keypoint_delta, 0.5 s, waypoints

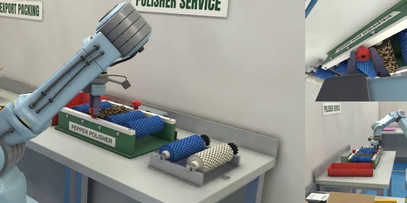R -154 304 1160, 0 100 0, -45 0 89, 30. Camera 404, 2 22 98, 100 -7 0

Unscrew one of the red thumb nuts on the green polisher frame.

R499502500506499490496499511
